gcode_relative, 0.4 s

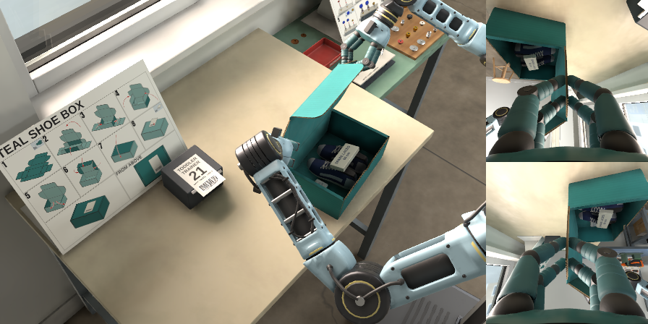R 536 -173 996, 18 67 -72, -97 23 -3, 0, tips 19 -5 130, 19 8 130, -19 7 130, -19 -6 130. L 540 165 996, 17 -68 -71, 98 21 3, 0, tips 18 5 131, 19 -8 130, -19 -7 131, -19 6 130. Base. Camera 206 807 1866, 34 -51 -79, -82 -57 1

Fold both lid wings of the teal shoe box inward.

T1 G91 G1 X-14.0 Y6.3 Z-0.8 A0.5 B-0.5 C-16.1 S0.0
T2 G91 G1 X-14.5 Y-6.6 Z-0.7 A-0.4 B0.1 C15.9 S0.0
T2 M100 (ring) 0.0 1.0 0.8
